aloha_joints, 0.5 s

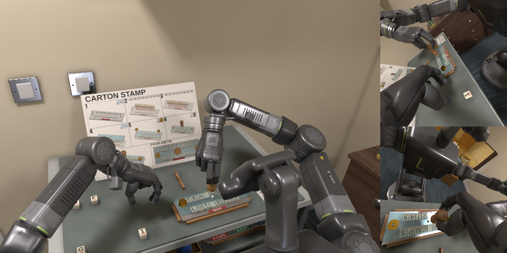R joints 129 17 -79 74 145 -104 -74, 448 -14 133, -1 1 -100, -86 52 1, 28, tips 15 25 124, 24 68 125, 6 68 125, -10 42 56, -22 42 51. L joints 146 62 -98 107 137 -79 -37, 438 203 110, 0 0 -100, -8 100 0, 33, tips 15 -23 124, 24 -71 126, 7 -71 126, -10 -41 65, -21 -39 59. Torso joints 95. Base. Camera -158 330 723, 78 -34 -52, -38 -93 4
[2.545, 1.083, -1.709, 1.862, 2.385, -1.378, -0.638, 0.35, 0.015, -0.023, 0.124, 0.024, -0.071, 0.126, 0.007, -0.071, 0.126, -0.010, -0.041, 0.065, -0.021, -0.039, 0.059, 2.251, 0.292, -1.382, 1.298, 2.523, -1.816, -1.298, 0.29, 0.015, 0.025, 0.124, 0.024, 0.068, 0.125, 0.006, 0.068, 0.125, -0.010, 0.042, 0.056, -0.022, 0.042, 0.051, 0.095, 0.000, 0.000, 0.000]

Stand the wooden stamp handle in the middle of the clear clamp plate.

[2.545, 1.085, -1.709, 1.865, 2.385, -1.377, -0.636, 0.35, 0.015, -0.023, 0.124, 0.024, -0.071, 0.126, 0.007, -0.071, 0.126, -0.010, -0.041, 0.065, -0.021, -0.039, 0.059, 2.254, 0.290, -1.392, 1.297, 2.515, -1.836, -1.290, 0.13, 0.017, 0.044, 0.119, 0.023, 0.058, 0.123, 0.006, 0.060, 0.122, -0.011, 0.042, 0.056, -0.021, 0.041, 0.051, 0.095, 0.000, 0.000, 0.000]
